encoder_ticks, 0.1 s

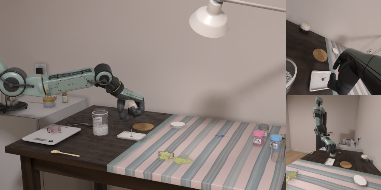R joints -33 41 58 20 -62 -30, 671 480 80, 5 7 -100, 51 86 9, 6, tips 22 38 128, 24 74 131, 8 53 89, -13 48 80. Torso joints 600. Camera 1405 -1004 600, -41 88 -24, 91 41 -1
1672,2513,2708,2270,1348,1709,6,22,38,128,24,74,131,8,53,89,-13,48,80,600

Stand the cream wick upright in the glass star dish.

1672,2514,2718,2268,1339,1713,6,23,38,128,24,75,130,8,53,89,-13,48,80,575
